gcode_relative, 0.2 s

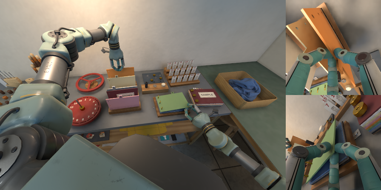R 587 -31 54, 68 72 -13, -5 -13 -99, 7, tips 0 -13 146, 8 6 146, -8 7 145. L 583 480 174, 0 0 -100, 80 60 0, 0, tips 0 9 146, 6 -4 145, -4 -4 146. Base. Head 28 48. Camera 96 38 623, 59 31 -75, 46 -89 0

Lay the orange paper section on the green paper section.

T1 G91 G1 X0.4 Y-21.2 Z-2.2 A-0.3 B0.1 C0.0 S26.0
T1 M100 (thumb) 0.0 -6.5 0.7
T1 M100 (index) 9.9 5.7 0.7
T1 M100 (middle) -7.6 2.7 1.7
T2 G91 G1 X2.1 Y-1.5 Z40.5 A0.0 B0.0 C0.0 S35.7
